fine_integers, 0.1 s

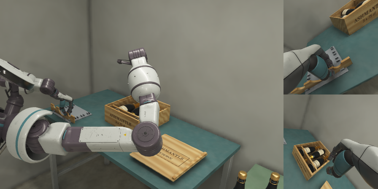R 676 -425 392, 17 4 -98, 97 17 18, 25, tips 21 35 153, 30 81 154, 5 81 154. L 703 144 55, 0 -1 -100, -95 32 0, 3, tips 22 -46 153, 29 -69 154, 6 -69 154. Base. Camera -660 -1019 930, 85 37 -38, 41 -91 4
67583,-42454,39207,19482,23132,2131,2544,2096,3486,15322,3021,8078,15427,528,8062,15422,70325,14435,5533,18232,-25499,73,286,2178,-4556,15269,2932,-6863,15440,628,-6902,15428,0,0,0

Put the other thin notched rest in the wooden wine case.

67577,-42454,39209,19482,23133,2131,2564,2102,3425,15338,3023,8075,15430,528,8053,15422,70326,14435,6193,18232,-25497,77,0,2363,-6145,14725,2895,-5731,14994,618,-6313,15126,12,5,0
